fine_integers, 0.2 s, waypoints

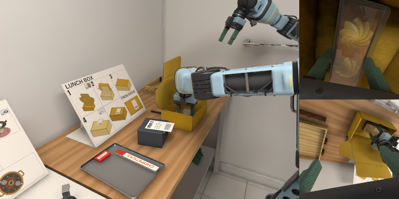R 447 -288 1237, 33 27 -90, -64 77 0, 110. L 532 -23 881, 1 -13 -99, 100 10 -1, 59. Base. Camera 114 882 1381, 54 -75 -38, -82 -58 -2
44676,-28793,123685,-9257,25576,2059,11000,53162,-2343,88060,20428,22569,-1465,5947,0,0,0

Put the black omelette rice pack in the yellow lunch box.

44667,-28789,123727,-9257,25573,2058,11000,52904,-3158,88360,20422,22564,-1450,4972,-1,-13,0
